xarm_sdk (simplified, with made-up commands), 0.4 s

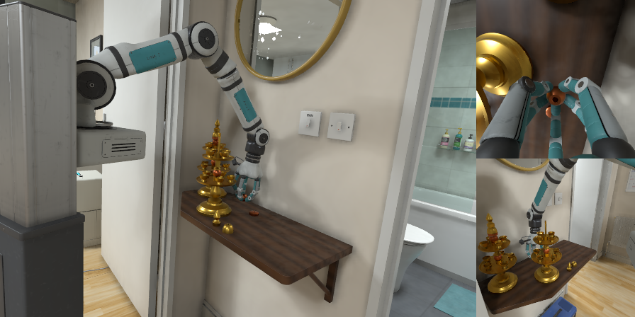R 591 -216 53, -4 13 -99, 30 -94 -13, 26, tips 0 -21 146, 21 -7 146, 12 18 146, -11 16 146, -19 -6 146. Base. Camera -397 -694 384, 87 46 -16, 48 -87 9
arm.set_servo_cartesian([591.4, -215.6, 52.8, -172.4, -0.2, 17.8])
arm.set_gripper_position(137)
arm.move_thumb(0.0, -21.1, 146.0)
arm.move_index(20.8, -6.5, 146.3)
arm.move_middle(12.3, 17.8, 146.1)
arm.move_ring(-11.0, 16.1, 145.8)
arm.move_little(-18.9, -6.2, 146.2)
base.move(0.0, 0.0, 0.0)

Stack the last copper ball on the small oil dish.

arm.set_servo_cartesian([580.1, -242.5, 134.8, -174.3, -5.1, 6.0])
arm.set_gripper_position(55)
arm.move_thumb(0.0, -4.1, 136.0)
arm.move_index(-4.2, 0.4, 130.3)
arm.move_middle(-0.7, -3.2, 131.1)
arm.move_ring(2.0, -2.9, 131.7)
arm.move_little(4.1, 1.7, 131.2)
